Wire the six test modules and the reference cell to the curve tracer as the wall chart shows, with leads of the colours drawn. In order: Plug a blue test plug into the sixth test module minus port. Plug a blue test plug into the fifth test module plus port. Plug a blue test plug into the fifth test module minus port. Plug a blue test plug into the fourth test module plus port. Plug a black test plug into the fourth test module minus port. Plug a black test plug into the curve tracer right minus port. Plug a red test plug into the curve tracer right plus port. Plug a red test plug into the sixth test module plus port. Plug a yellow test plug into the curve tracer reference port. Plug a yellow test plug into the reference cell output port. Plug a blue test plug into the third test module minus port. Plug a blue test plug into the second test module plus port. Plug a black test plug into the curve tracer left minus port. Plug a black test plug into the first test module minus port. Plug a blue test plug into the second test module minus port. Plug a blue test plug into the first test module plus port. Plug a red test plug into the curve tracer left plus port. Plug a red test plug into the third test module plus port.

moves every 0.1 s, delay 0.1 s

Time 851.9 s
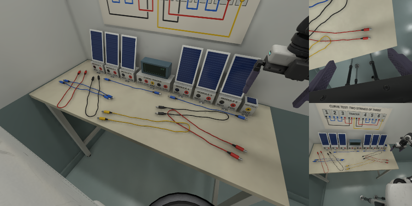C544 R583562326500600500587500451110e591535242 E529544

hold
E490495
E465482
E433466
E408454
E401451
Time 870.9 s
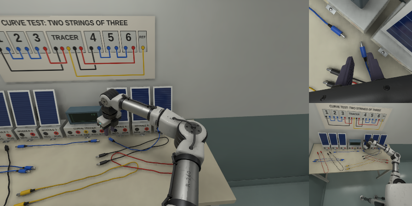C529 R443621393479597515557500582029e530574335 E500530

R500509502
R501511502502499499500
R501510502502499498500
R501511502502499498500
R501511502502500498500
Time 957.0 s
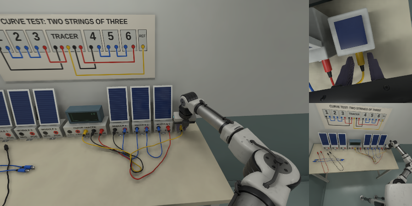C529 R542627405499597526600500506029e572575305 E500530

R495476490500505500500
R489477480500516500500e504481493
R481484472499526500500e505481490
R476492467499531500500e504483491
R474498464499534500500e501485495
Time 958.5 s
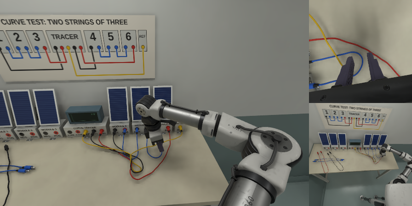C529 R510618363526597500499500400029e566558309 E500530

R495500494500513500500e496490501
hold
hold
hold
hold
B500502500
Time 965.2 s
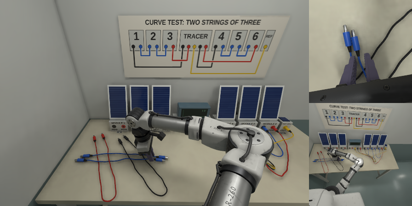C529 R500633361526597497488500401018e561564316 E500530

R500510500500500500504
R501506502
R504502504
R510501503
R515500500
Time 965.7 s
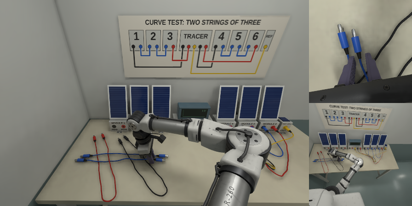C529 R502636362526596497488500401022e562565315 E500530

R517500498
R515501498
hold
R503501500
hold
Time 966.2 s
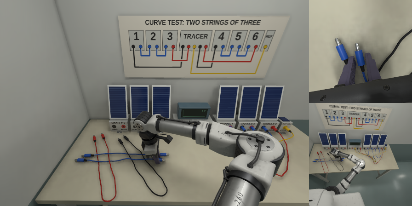C529 R508636361526597497489500401022e565565312 E500530

R501500500500500500478
hold
hold
hold
hold
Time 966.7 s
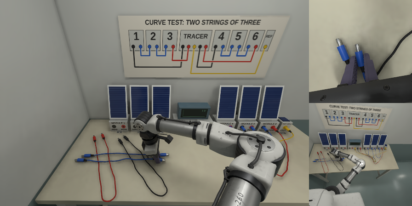C529 R508636361526597497489500401014e566565312 E500530

hold
hold
hold
R502487500500499500500
R505473499500496500500e503483492
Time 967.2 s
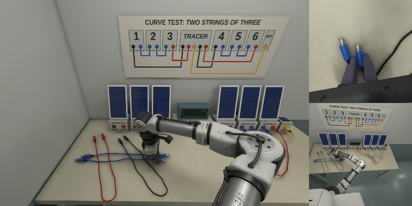C529 R508634361526597497489500401014e566564311 E500530

R506459498500491500500e505477488
R505453498500485500500e505475486
R504451499500481500500e504476486
R503452499500479500500e503479487
R501454499500478500500e503483488
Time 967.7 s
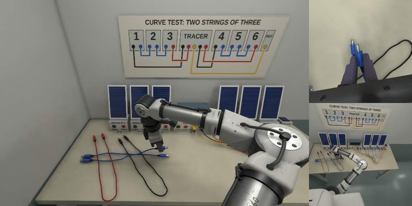C529 R511611360525597505516500401014e568552304 E500530

R501456500500477499500e502484489
R500458500500476499500e502486489
R500459500500475500500e503489489
R500462500500474500500e504493490
R501464500499474500500e503495492
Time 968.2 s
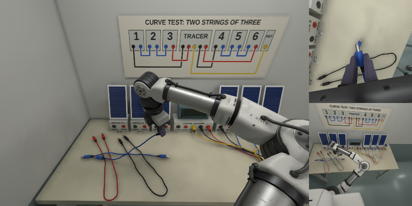C529 R511589360521596515557500418014e570546299 E500530

R500465500499475500500e503496493
R500467500500475500500e503497494
R500469500502475498500
R500471500504475497500
R500472500506476497500
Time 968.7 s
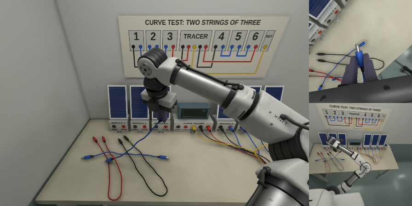C529 R511572360514596525587500451014e571545295 E500530

R500474500508476497500
R500476501509477497500e507502490
R500478501509479498500
R500480500508481498500
R500483500507483499500
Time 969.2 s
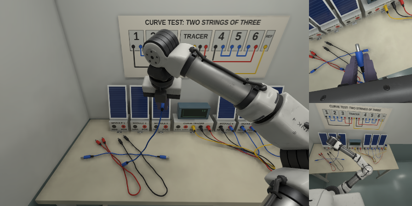C529 R511559360505590543599500489014e575547291 E500530

R500489500504490500500
R500496500502496500500
hold
hold
hold
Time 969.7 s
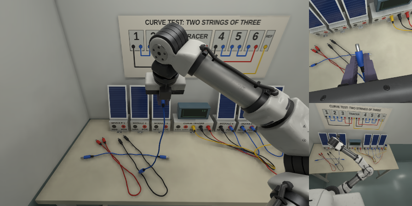C529 R511557360501588547600499499014e576549290 E500530

R499512508494500500500
R497526516489500500500
R496542526485500500500e489510524
R495552532484500500500e487506523
R495558535489501501500e489506519
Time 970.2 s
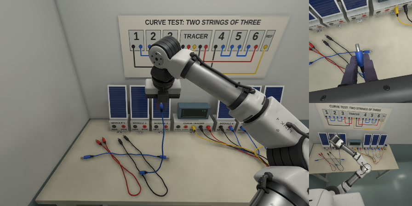C529 R509572370501596529600500499014e572552299 E500530

R495559537e493515517
R496560537e494524518
R495560537
R495560537
R495560536
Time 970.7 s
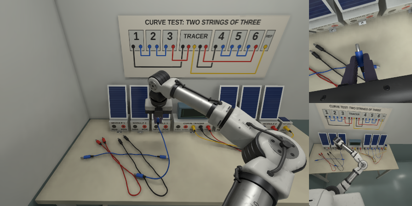C529 R507604389500597525600500498014e567564310 E500530

R496556531
R497549524
R499537515
R500525508
R500512504
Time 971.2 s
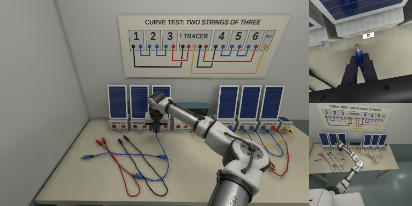C529 R506626399501597525600500498014e563577316 E500530

hold
R500500500
hold
hold
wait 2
R500500502
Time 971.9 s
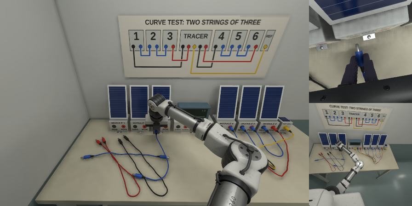C529 R506627400500597526600500498014e563578316 E500530

R500501505
R499502506
R500501506
R500500505
R500500505
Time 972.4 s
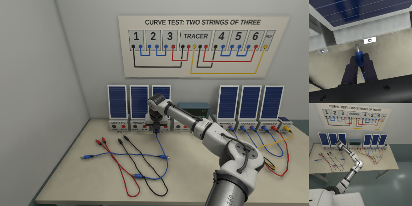C529 R506628402501597526600500498014e562578317 E500530

R500500506
R500500506
R500500506
R500500506
R500500507
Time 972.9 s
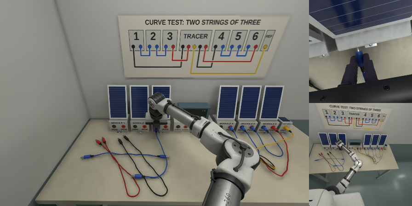C529 R506628405501597525600500498014e560578319 E500530

R500500508
R500500508
R500500509
R500500510
R500500508
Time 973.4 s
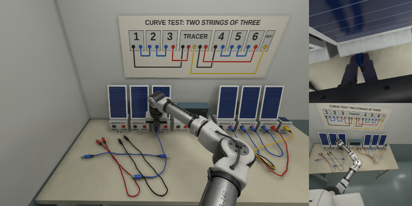C529 R506628407501597524600500498014e558578320 E500530

hold
R500500504
R500500502
R500500500e503498498
R499500498e503496497
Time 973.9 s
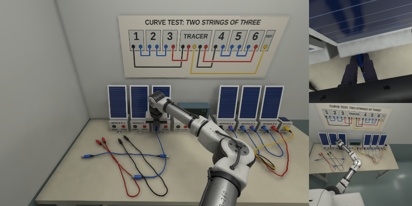C529 R506629407501597525600500498014e558579320 E500530

hold
hold
hold
R500499498500500500515
hold
hold
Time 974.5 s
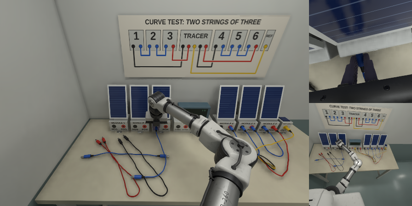C529 R506628407501596527600500498014e559577319 E500530

hold
R500498500
R499489497499499500500
R498478492499497500500
R493475475500488500500
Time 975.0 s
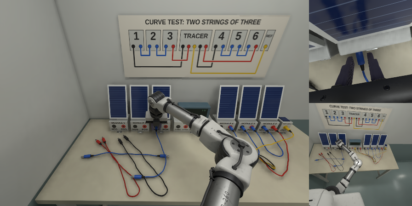C529 R506625406500597526600500499029e560575319 E500530

R488480456500478500500e523495479
R485489443500470500500e527500474
R483496439500465500500e526505473
R481501436499463500500e523508474
R481501436499461500500e520510476
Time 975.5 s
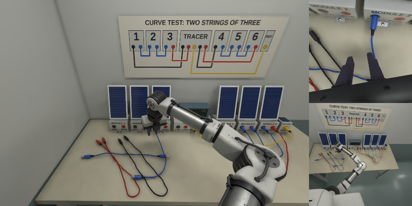C529 R499618381489596524590499544029e572576306 E500530

R481501436499460500500e516512480
R481501436499460500500e514511482
R483506441499462500500e509512486
R485511448499464500500
R488514461499466500500
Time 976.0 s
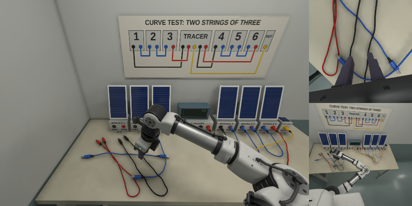C529 R489620350477597512542499591029e578583298 E500530

R492516473499470500500
R496510486499481500500
hold
hold
R500500500
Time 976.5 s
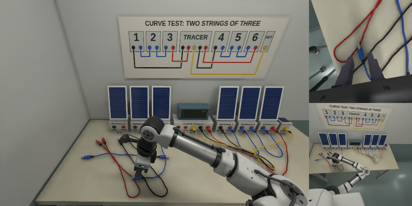C529 R486625340475597502508500600029e578588297 E500530

R500501500500500500492
R500505500500499500500
R499508501500498500500
R499510501500498500500
R499511501500498500500
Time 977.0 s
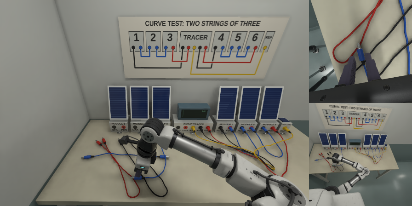C529 R486628340475597501505500600021e578590297 E500530

R499511500500498500500
R500511500500498500500
R500511500
R500511500
R500510500
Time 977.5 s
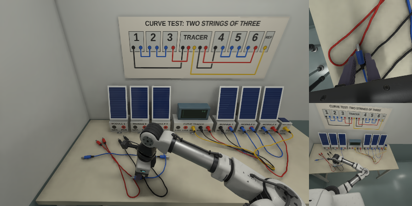C529 R485634340475597501503500600021e578593297 E500530

R500509500
R500506500
R500502500
hold
R500500500500500500479
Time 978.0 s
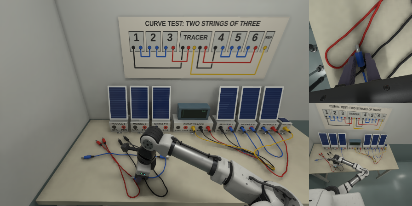C529 R485636340475597501503500600021e578595296 E500530

hold
hold
hold
hold
hold
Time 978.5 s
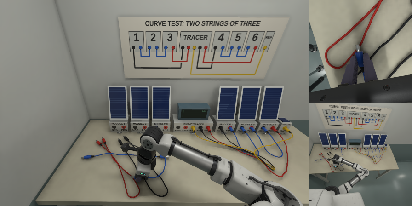C529 R485636340475597501503500600013e578595296 E500530

R500488503500502500500
R500474507500506500500e499483506
R501464516500516500500e499475508
R501463525500526500500
R501472538500534500500
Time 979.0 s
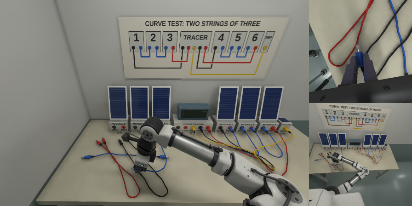C529 R486623347475597506524500597013e577586300 E500530

R501484548500537500500
R502494554500539500500e486483520
R503498556501540500500
R503500557501541500500
R502500556501540500500
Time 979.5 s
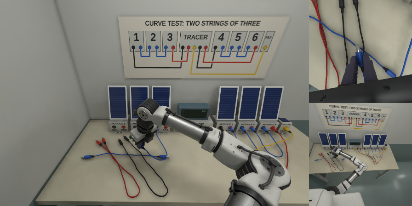C529 R487619374485597520581500558013e568578311 E500530

R502501556501538500500e474489525
R503503554501536500500e470490526
R503509547501531500500e473495522
R502517537501525500500
R501520524501514499500
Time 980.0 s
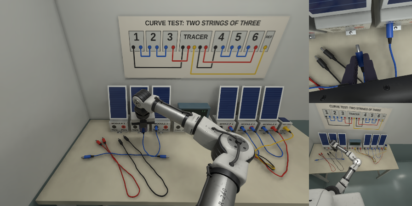C529 R489622399499597525600500503013e555575323 E500530

R500521512
R500513504500501500500
hold
R501501500
hold
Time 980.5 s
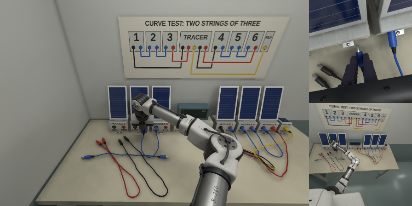C529 R489628402501597526600500498013e553578324 E500530

hold
hold
hold
R499500499
hold
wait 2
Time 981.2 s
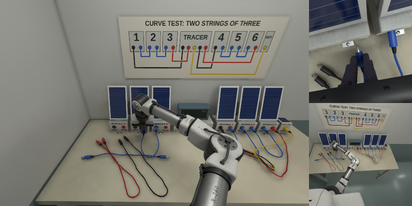C529 R489628402501597526600500498013e553578324 E500530

R500500501
R500501503
R500502505
R500501505
R500500505
R500500505
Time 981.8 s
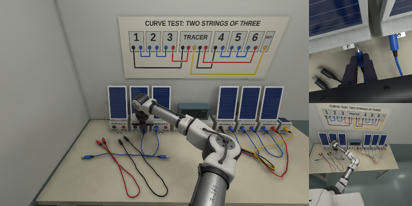C529 R489628403501597525600500498013e552579325 E500530

R501500506
R500500506
R500500507
R500500507
R500500508
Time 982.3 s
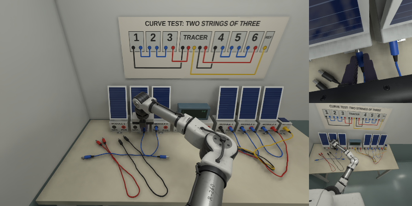C529 R489628407501597525600500498013e549579326 E500530

R500500507
R500501509
R500501510
R500501509
hold
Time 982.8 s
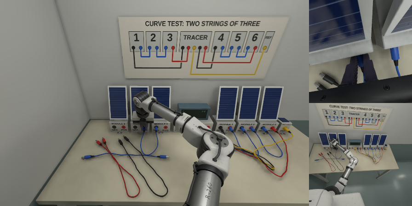C529 R489628408501597524600500498014e548579328 E500530

R500501504
R500501502e504497497
R500501499
R499500498
R499500498
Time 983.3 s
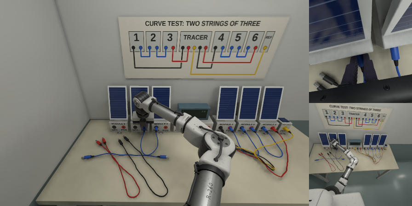C529 R489628408501597526600500498014e549578327 E500530

hold
hold
R500500500500500500500
hold
hold
hold
R500500499500500500515
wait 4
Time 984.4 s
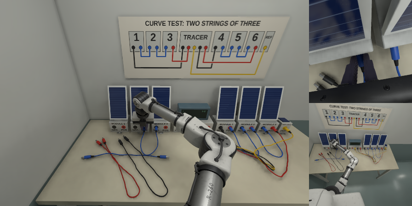C529 R489629408501597526600500498023e549578326 E500530

hold
R499497500
R497487496500499500500
R491478492500496500500
R476480485500485500500
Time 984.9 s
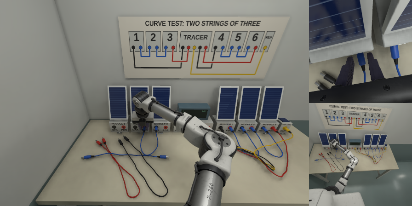C529 R488625407501597526600500499029e549576326 E500530

R461487480500473500500e493494504
R454497480500466500500e490501506
R457502483500464500500e488503507
R466504486500465500500
R476502490500470500500
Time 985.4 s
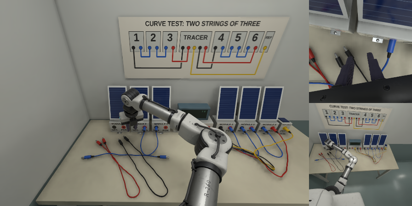C529 R468621398488597523587499548029e545576329 E500530

R487500495500482501500
hold
hold
hold
hold
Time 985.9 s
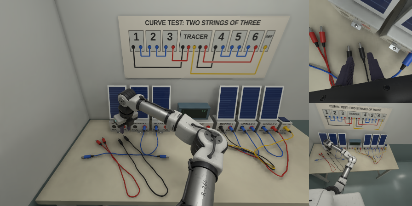C529 R464621396483596520575500566029e544577329 E500530

R501512499
R502524499500499499500
R502532499500498500500e502514499
R502531500500498500500
R501525499
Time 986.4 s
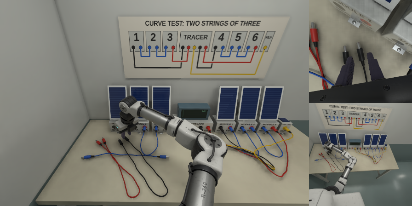C529 R464634396483597519574500568029e545584329 E500530

R500517500
R500507500
R500502500
hold
R500500500500500500471
hold
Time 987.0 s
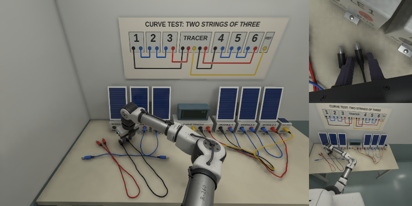C529 R464638396483597519573500568029e545587329 E500530

hold
hold
hold
hold
hold
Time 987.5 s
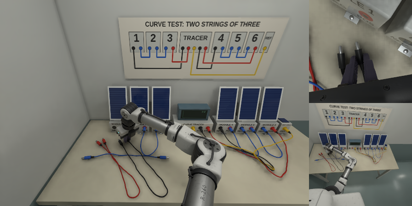C529 R465638396483597519573500568014e545587328 E500530

hold
hold
R503486500500501500500
R507472501500503500500
R519460501500508500500e511477496
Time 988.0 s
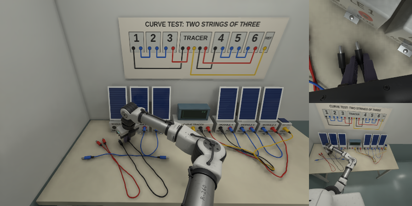C529 R465634396483597519574500567014e546584328 E500530

R532458501500513500500
R549469502500516500500
R561485503499518500500e532491478
R568497503499519500500e534495474
R569499503500520500500e533499472
